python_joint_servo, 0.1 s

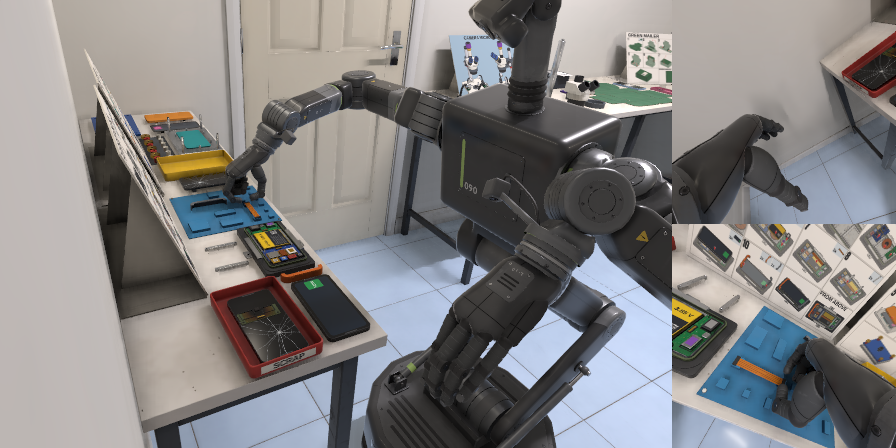R joints 121 96 -116 118 -109 50 -143, 447 -423 812, 2 14 -99, 99 -10 0, 8, tips 17 31 106, 18 64 108, 6 43 74, -10 40 66, -21 39 59. L joints 69 68 -32 127 68 -96 47, 453 301 939, 0 0 -100, -100 0 0, 96, tips 15 12 123, 21 -106 124, 4 -106 125, -13 -107 122, -28 -104 102. Torso joints 171. Base. Camera 815 553 1341, -47 -73 -49, -85 52 6
right.servo_j([2.105, 1.670, -2.022, 2.052, -1.897, 0.873, -2.501])
right.gripper.move(0.008)
right.move_thumb(0.017, 0.031, 0.106)
right.move_index(0.018, 0.064, 0.108)
right.move_middle(0.006, 0.043, 0.074)
right.move_ring(-0.010, 0.040, 0.066)
right.move_little(-0.021, 0.039, 0.059)
left.servo_j([1.199, 1.182, -0.557, 2.225, 1.191, -1.669, 0.812])
left.gripper.move(0.096)
left.move_thumb(0.015, 0.012, 0.123)
left.move_index(0.021, -0.106, 0.124)
left.move_middle(0.004, -0.106, 0.125)
left.move_ring(-0.013, -0.107, 0.122)
left.move_little(-0.028, -0.104, 0.102)
torso.move(0.171)
base.move(0.000, 0.000, 0.000)

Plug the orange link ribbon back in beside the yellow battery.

right.servo_j([2.093, 1.669, -2.031, 2.051, -1.911, 0.856, -2.493])
